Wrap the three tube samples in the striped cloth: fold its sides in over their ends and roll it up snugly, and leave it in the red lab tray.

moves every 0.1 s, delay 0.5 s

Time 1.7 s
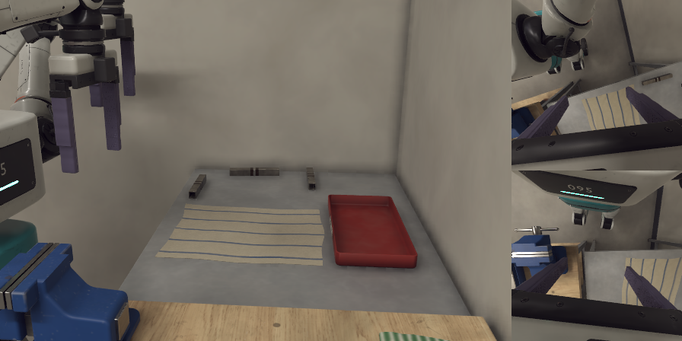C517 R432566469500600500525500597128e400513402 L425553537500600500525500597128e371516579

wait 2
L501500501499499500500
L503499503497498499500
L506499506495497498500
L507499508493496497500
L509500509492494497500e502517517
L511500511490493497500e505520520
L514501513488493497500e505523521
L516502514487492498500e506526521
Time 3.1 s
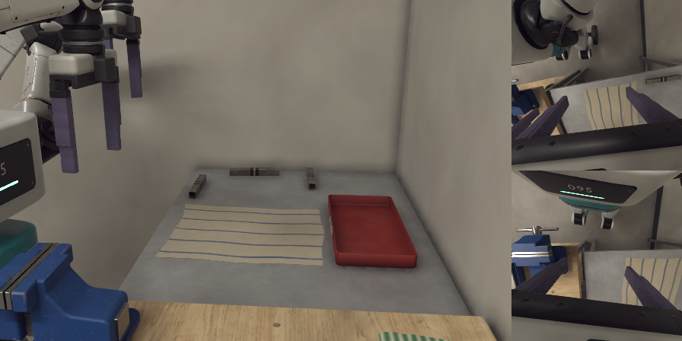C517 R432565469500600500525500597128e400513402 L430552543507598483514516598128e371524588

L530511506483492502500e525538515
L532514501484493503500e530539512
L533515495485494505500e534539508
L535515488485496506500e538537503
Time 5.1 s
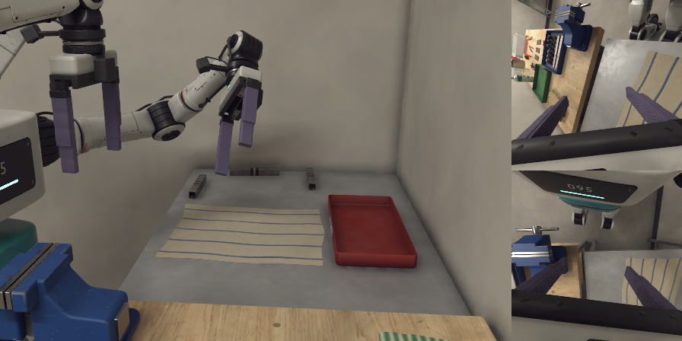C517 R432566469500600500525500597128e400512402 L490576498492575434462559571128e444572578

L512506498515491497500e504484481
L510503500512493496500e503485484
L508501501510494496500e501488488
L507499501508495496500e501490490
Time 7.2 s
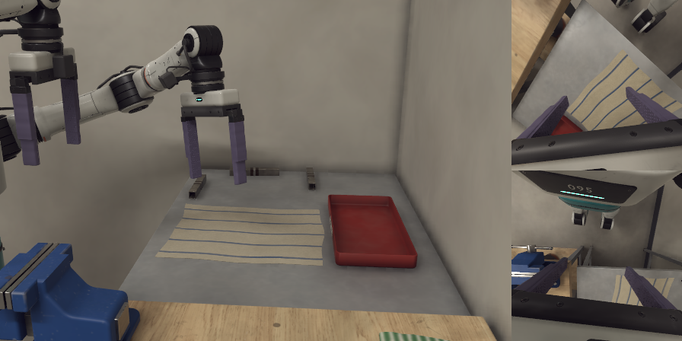C517 R409566480500600500517500599128e383513411 L478587509510599488431515570128e424552566

B506500517
B507500528
L499499502 B508500539
R500500501 B509500549
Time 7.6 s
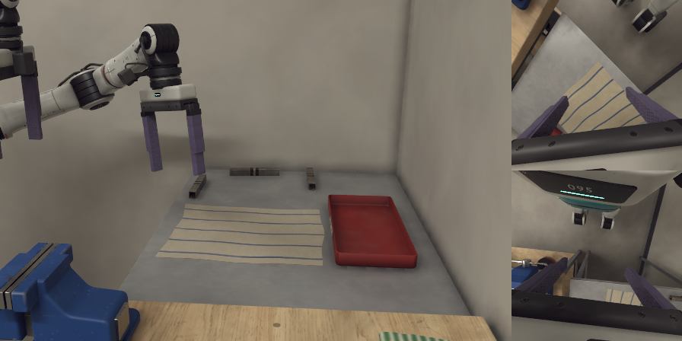C517 R392565487500600500511500599128e370513417 L459586519511599488427516566128e402552573

L500500501 B510501557
B512501564
B514501569
L500500501500499500500 B515501573
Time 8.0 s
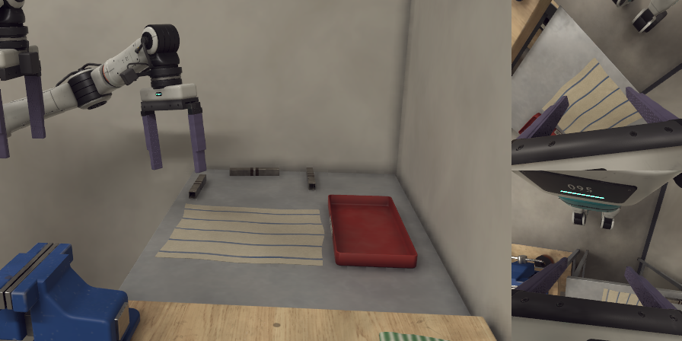C517 R394566490500600500506500600128e375513419 L459587526511599489423515562128e399552577

B515501576
B515501577
B515501576
B514501574
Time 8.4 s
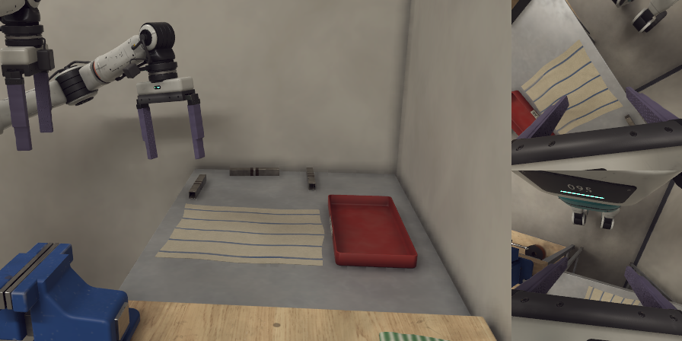C517 R396566504500600500489500599128e389513430 L454587550513599491414516548128e386552590

B513501570
R499500500 B513501564
L500500499 B512501556
B510500548
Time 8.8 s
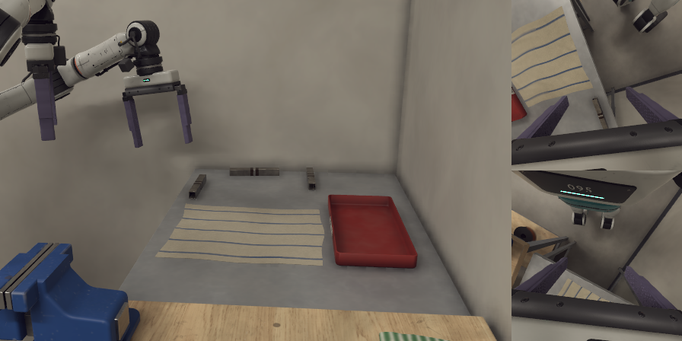C517 R395566521500600500466500594128e406513449 L441587580515599494405516526128e366552604

B507500540
B505500530
L501500499 B504500519
R501500499
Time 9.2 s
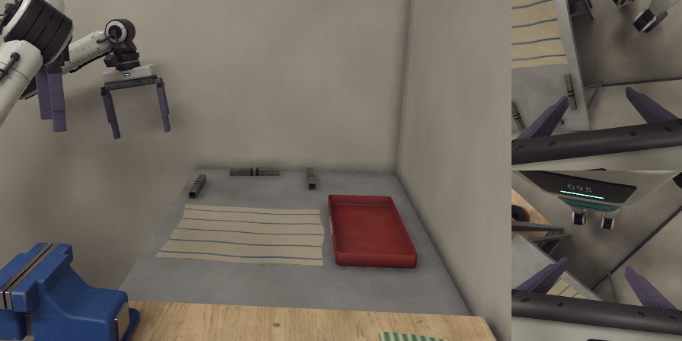C517 R391566537500600500447500585128e417513469 L423587605516599498401516505128e344552611

L502500499500501500500 B504500494
B510500481
B518500468
B525499455
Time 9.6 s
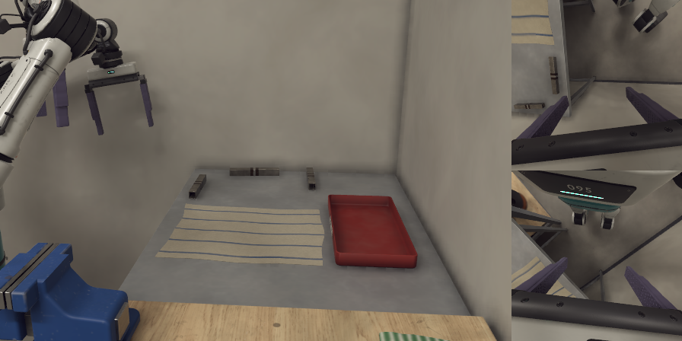C517 R386566546500600500436500577128e421513481 L410587617516599500402516493128e331553614

R502500500 L502501500 B531498444
B536498436
B539498431
B540498429
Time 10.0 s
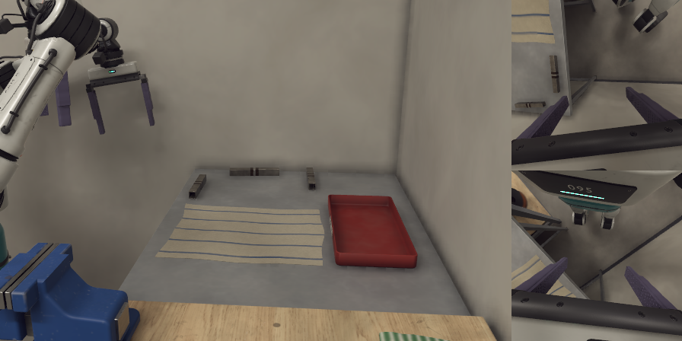C517 R389565547500600500437500578128e423513482 L413587617516599499401516495128e335553615

B540497429
R500500499 L500499499 B538497432
B535498438
B530499446
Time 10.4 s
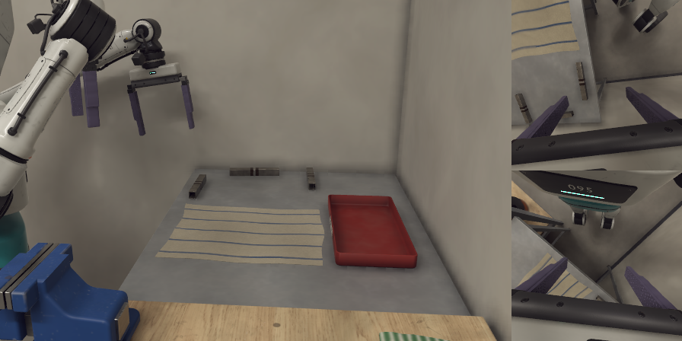C517 R409565545500600500451500587128e432513475 L445587610516599497402516511128e367553621

B524499457
B516499470
L498499501 B509500483
R498499501 L498499502
